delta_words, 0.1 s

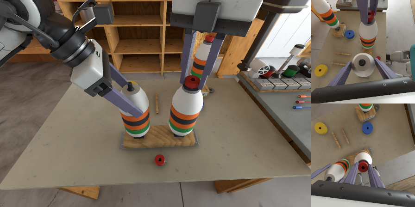R 95 184 257, 0 100 0, 87 0 -50, 37. L -64 251 251, 46 88 15, 31 0 -95, 89. Base. Head 0 46. Camera 489, 0 72 69, 100 0 0

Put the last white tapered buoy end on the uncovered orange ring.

R right 0 cw 21 close 12 L right 0 tipaway 0 open 21
